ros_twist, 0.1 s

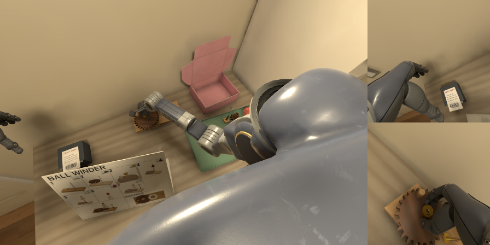R 567 -87 64, -9 11 -99, 99 11 -8, 33, tips 15 23 124, 24 71 126, 6 70 125, -10 39 64, -22 39 57. L 508 289 390, 0 0 -100, -100 0 0, 96, tips 15 12 123, 21 -106 124, 4 -106 125, -13 -107 122, -28 -104 102. Base. Head -33 62. Camera 88 -34 795, 39 -26 -88, -55 -84 0

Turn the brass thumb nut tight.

right_twist: {linear: {x: 0.001, y: -0.008, z: 0.006}, angular: {x: -0.02, y: 0.04, z: 0.53}}
right_gripper: {position: 0.033}
right_thumb: {thumb_x: 0.000, thumb_y: 0.000, thumb_z: 0.000}
right_index: {index_x: 0.000, index_y: 0.000, index_z: 0.000}
right_middle: {middle_x: 0.000, middle_y: 0.000, middle_z: 0.000}
right_ring: {ring_x: 0.000, ring_y: 0.000, ring_z: 0.000}
right_little: {little_x: 0.008, little_y: 0.000, little_z: 0.009}
left_twist: {linear: {x: 0.000, y: 0.000, z: 0.000}, angular: {x: 0.00, y: 0.00, z: 0.00}}
left_gripper: {position: 0.096}
left_thumb: {thumb_x: 0.000, thumb_y: 0.000, thumb_z: 0.000}
left_index: {index_x: 0.000, index_y: 0.000, index_z: 0.000}
left_middle: {middle_x: 0.000, middle_y: 0.000, middle_z: 0.000}
left_ring: {ring_x: 0.000, ring_y: 0.000, ring_z: 0.000}
left_little: {little_x: 0.000, little_y: 0.000, little_z: 0.000}
cmd_vel: {linear: {x: 0.000, y: 0.000}, angular: {z: 0.00}}
head: {pan: 0.00, tilt: 0.00}
